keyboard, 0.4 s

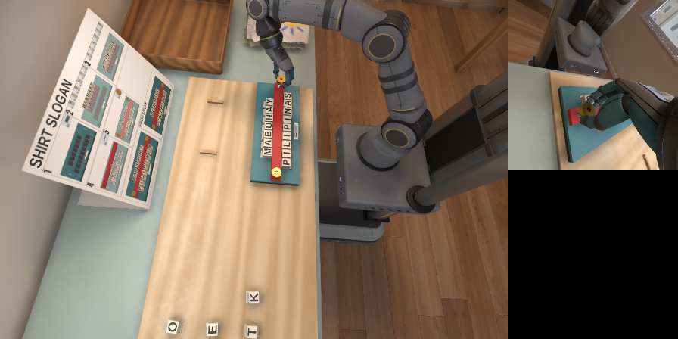R 126 659 570, 1 100 2, 61 1 -79, 20, tips 12 23 105, 20 56 105, 5 55 105. Base. Camera 739, 6 93 37, 100 -7 0

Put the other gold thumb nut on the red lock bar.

> f10 x14
